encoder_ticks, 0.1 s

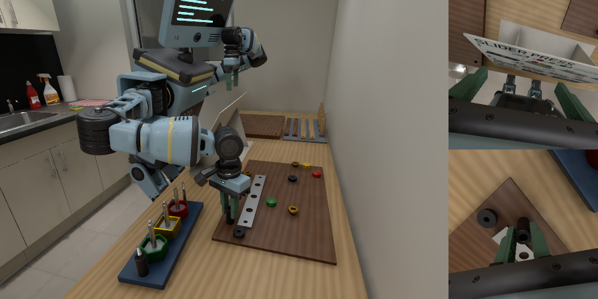R joints 108 81 -93 105 -93 82 -40, 426 -482 49, 1 0 -100, -90 45 -1, 23. L joints 134 25 -67 123 123 -104 106, 289 76 312, 0 0 -100, 0 -100 0, 110. Torso joints 434. Base. Camera 583 -1018 478, -28 88 -39, 96 29 -3
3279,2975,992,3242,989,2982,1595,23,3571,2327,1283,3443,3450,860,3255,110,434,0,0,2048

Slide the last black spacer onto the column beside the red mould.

3285,2977,1000,3244,993,2995,1595,18,3571,2328,1284,3443,3450,860,3255,110,434,0,0,2048
